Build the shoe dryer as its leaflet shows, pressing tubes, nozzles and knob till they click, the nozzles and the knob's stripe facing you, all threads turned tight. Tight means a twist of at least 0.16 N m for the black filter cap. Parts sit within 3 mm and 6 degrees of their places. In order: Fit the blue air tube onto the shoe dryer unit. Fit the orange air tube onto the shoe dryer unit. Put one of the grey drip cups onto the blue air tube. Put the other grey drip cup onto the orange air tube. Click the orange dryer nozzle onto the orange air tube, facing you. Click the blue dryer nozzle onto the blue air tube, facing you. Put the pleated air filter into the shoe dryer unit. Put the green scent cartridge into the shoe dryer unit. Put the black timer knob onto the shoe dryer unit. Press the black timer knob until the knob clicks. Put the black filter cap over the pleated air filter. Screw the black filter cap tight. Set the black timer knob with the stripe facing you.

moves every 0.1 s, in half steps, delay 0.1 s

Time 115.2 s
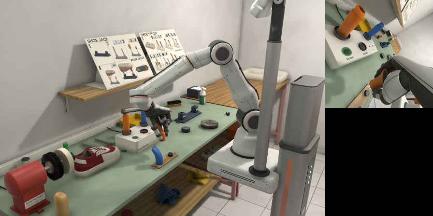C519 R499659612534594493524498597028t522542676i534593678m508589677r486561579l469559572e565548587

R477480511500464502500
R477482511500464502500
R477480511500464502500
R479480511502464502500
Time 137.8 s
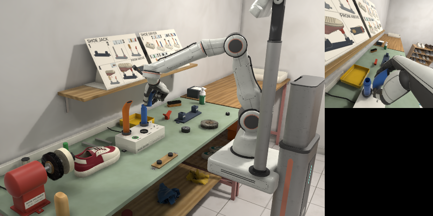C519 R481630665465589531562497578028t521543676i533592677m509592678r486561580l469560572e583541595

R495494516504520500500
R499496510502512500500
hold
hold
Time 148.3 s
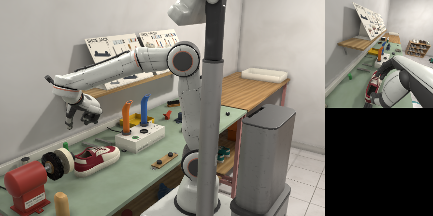C519 R409617549462587531559498580057t521527676i534605678m509605678r486557593l470555585e517539488

B498538500
B498532500
B499526500
B499518500
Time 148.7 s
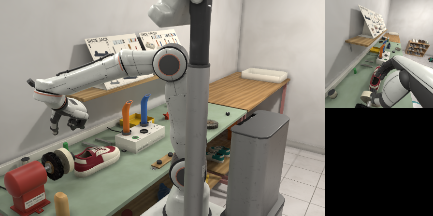C519 R399618536462587531559498580057t521527676i534605678m509605678r486557593l470555585e507539474

B499511500
hold
hold
hold
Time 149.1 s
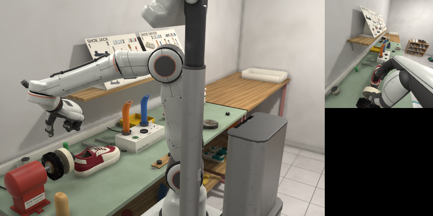C519 R397617533462587531559498580057t521527676i534605678m509605678r486557593l470555585e504539470

hold
R500500500
R494506506
R485514513
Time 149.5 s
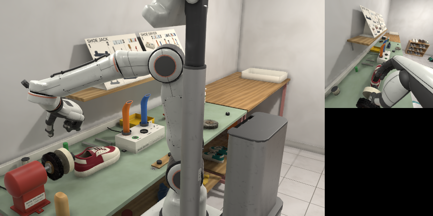C519 R397618533462587531559498580057t521527676i534605678m509605678r486557593l470555585e504539470

R466526526
R449538537
R437546544
R433548548500498500500
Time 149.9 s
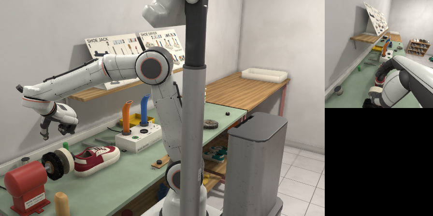C519 R388625539463588530559498580057t521527676i534605678m509605678r486557593l470555585e495541472

R431550550
R431552550
R431552548
R433554548502498502500
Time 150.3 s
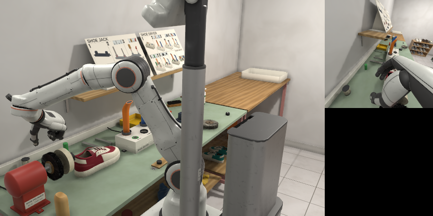C519 R372636550463588530559497581057t521527676i534605678m509605678r486557593l470555585e477549477

R435558544
R437562544
R439564542502500504500
R441566540502498506500
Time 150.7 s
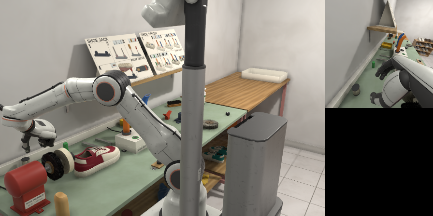C519 R357650560463588530559497581057t521527676i534605678m509605678r486557593l470555585e461561484

R447562537
R456556533
R468540522504500504500
R481524513
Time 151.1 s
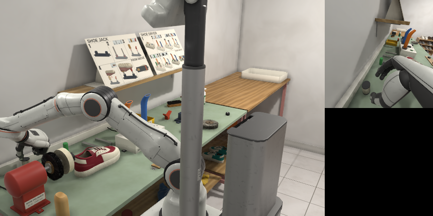C519 R346663567462587530558498581057t521527676i534605678m509605678r486557593l470555585e449576489

R494508506
hold
R502496500
hold
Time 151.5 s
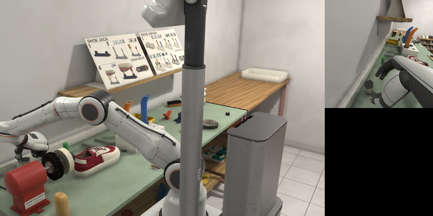C519 R344666569461586531558497581057t521527676i534605678m509605678r486557593l470555585e447580490

hold
hold
R498504506
R491510511
R483522519
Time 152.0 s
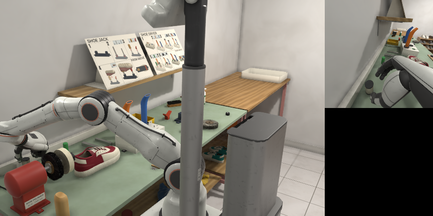C519 R343666569460586531558497581057t521527676i534605678m509605678r486557593l470555585e446580490

R478530523498498500500
R483530521
R487522515
R491514509
